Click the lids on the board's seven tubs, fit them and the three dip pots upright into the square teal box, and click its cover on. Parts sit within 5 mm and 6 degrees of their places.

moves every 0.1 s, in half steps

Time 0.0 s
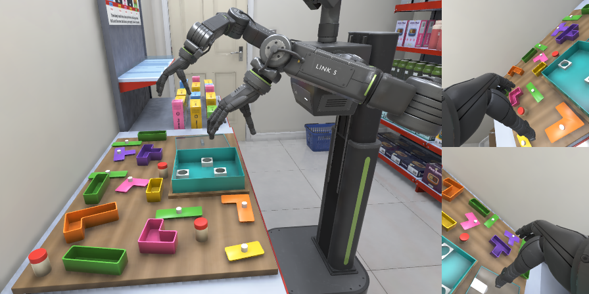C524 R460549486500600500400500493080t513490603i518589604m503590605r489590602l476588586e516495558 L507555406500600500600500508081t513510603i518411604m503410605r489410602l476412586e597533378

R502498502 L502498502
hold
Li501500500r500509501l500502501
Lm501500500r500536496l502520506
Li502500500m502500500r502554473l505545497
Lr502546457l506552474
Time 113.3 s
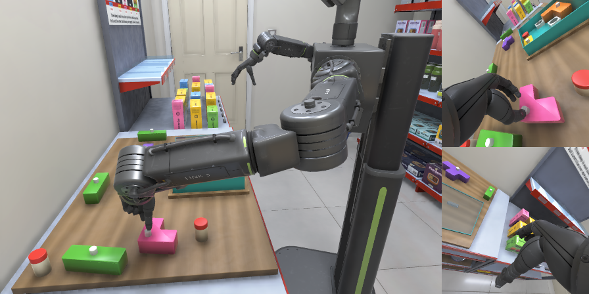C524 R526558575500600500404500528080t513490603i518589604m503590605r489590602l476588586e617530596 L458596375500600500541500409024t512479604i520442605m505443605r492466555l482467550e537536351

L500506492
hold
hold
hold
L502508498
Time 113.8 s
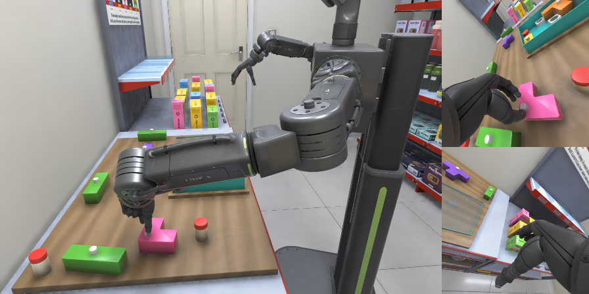C524 R526558575500600500404500528080t513490603i518589604m503590605r489590602l476588586e617530596 L458597374500600500542500409024t512479604i520442605m505443605r492466555l482467550e537536351

L501516496
L501524496
L502524498t500498500i500503500m500502500
L502518500t500496500i500505500m500505500
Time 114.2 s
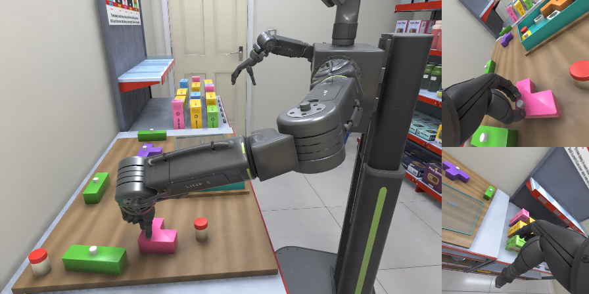C524 R526558575500600500404500528080t513490603i518589604m503590605r489590602l476588586e617530596 L458601373500600500542499409022t512478604i520444605m505443605r492466555l482467550e537537351

L502508502i500505500
Lt500496500i500505500m500505500
Lt500497500i500505500m500505500
Lt500497500i500505500m500505500
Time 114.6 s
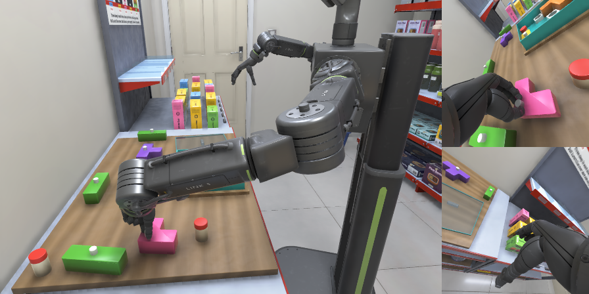C524 R526558575500600500404500528080t513490603i518589604m503590605r489590602l476588586e617530596 L458601374500600499542499409012t512474604i520450606m505450605r492466555l482467550e536537351

Lt500497500i500506500m500505500
Lt500499500i500503500m500501500
Lt501494499i499503499m500502499r500500499l500500499
Lt501488496i498505497m500504497r500500497l500500498
L502498500t502484494i498507496m499507496l501500498
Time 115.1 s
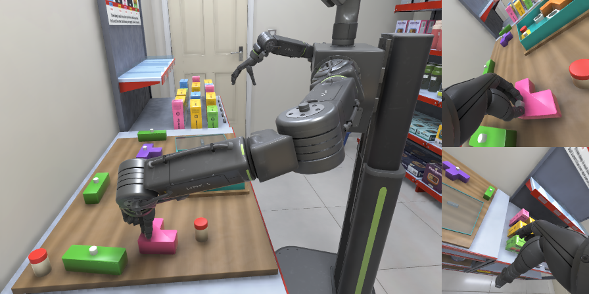C524 R526558575500600500404500528080t513490603i518589604m503590605r489590602l476588586e617530596 L458601374500600499542499409008t512473604i520452606m506452605r492466555l482467549e536537351

L502488500l501499498
L502474500t502485495i499509497m499508497r500500498l501499498
L502448502r500500498
L503426504r500500498l500500498
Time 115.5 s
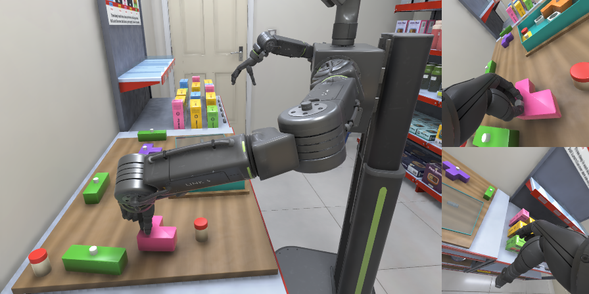C524 R526558575500600500404500528080t513490603i518589604m503590605r489590602l476588586e617530596 L458598374500600499542500409007t513471604i521452605m505452605r492466552l482466547e537536351

L504414511500506500500r500500498l500500498
L504414524500514500500
L503434550500528500500t501486495i497509497r500500498l500500498
L504458577500544500500e463498519
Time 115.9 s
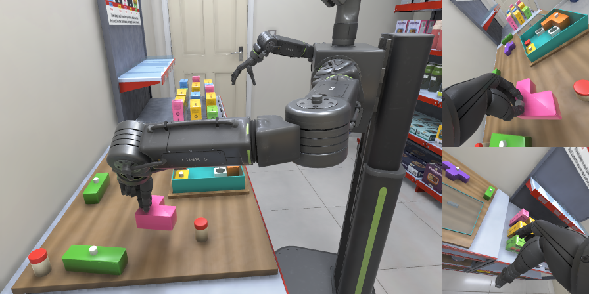C524 R526558575500600500404500528080t513490603i518589604m503590605r489590602l476588586e617530596 L459584377500600499535499406006t513471604i521452605m505453605r492466550l482466545e538534351

L505478601502558500500e446500528
L505490615502566498500r500499499l500499499e436504540
L505494615502566498500
L505496605500560500500e434500547
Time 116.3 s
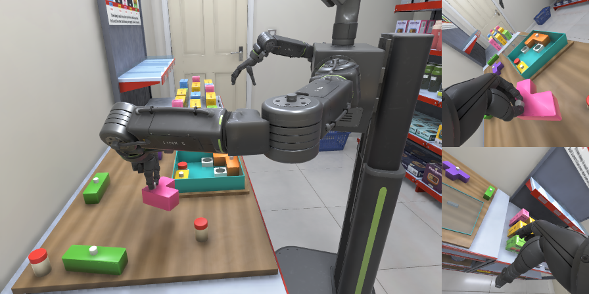C524 R526558575500600500404500528080t513490603i518589604m503590605r489590602l476588586e617530596 L459582395500600500500500400006t512471604i520452606m504452605r492466548l482466543e528535356

L505498580500546500500e450486538
L506498554500532500500r500499499e463484529
L506498529e479484516
Le489490508
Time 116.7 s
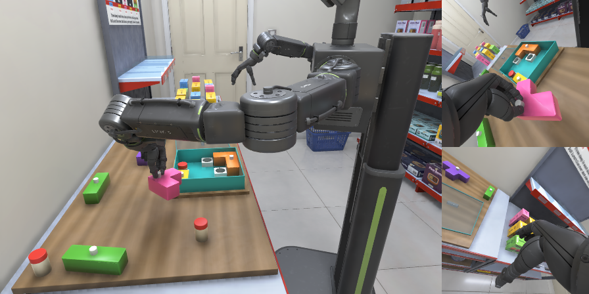C524 R526558575500600500404500528080t513490603i518589604m503590605r489590602l476588586e618530596 L459582406500600499478499402006t512471604i520452606m504452605r492465548l482465543e521533362

hold
hold
hold
hold
B499501497
